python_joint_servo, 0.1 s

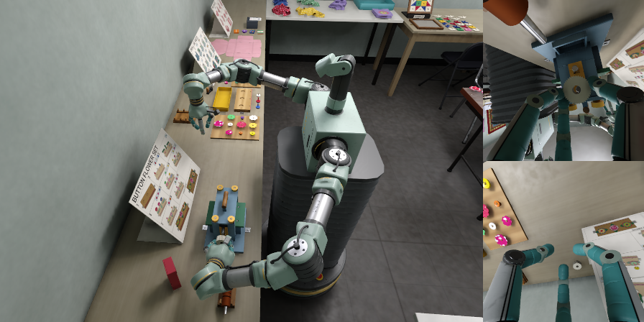R joints 101 19 -89 73 -128 129 146, 564 -118 234, -5 -8 -100, 74 67 -9, 35, tips 0 -26 146, 23 13 146, -22 13 147. L joints 94 73 -119 74 -57 105 -41, 398 396 124, -14 -85 -51, 96 -1 -26, 22, tips 0 49 146, 4 -1 146, -3 -2 146. Torso joints 338. Base. Camera 315 922 1056, 5 -71 -70, -100 -7 0
right.servo_j([1.764, 0.337, -1.552, 1.280, -2.236, 2.250, 2.546])
right.gripper.move(0.035)
right.move_thumb(0.000, -0.026, 0.146)
right.move_index(0.023, 0.013, 0.146)
right.move_middle(-0.022, 0.013, 0.147)
left.servo_j([1.637, 1.273, -2.079, 1.286, -0.987, 1.827, -0.724])
left.gripper.move(0.022)
left.move_thumb(0.000, 0.049, 0.146)
left.move_index(0.004, -0.001, 0.146)
left.move_middle(-0.003, -0.002, 0.146)
torso.move(0.338)
base.move(0.000, 0.000, 0.000)

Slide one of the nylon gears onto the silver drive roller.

right.servo_j([1.765, 0.337, -1.552, 1.283, -2.236, 2.251, 2.548])
left.servo_j([1.536, 1.243, -2.074, 1.263, -0.932, 1.748, -0.768])
left.gripper.move(0.030)
left.move_thumb(0.000, 0.033, 0.144)
left.move_index(-0.015, 0.009, 0.132)
left.move_middle(0.016, 0.009, 0.132)
